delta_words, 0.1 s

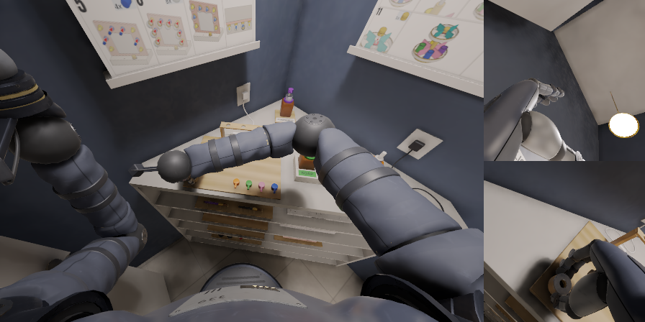R -173 489 320, 0 100 0, -10 0 99, 25, tips 15 26 124, 24 66 126, 6 67 125, -10 40 62, -21 40 56. L -232 -40 208, 62 -70 35, 67 71 23, 96, tips 15 12 123, 21 -106 124, 4 -106 125, -13 -107 122, -28 -104 102. Camera 1395, 0 78 62, 100 0 0

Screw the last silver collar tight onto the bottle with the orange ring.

R right 0 close 15t502519495i498489497m500491497r500500497l500500499 L right 0
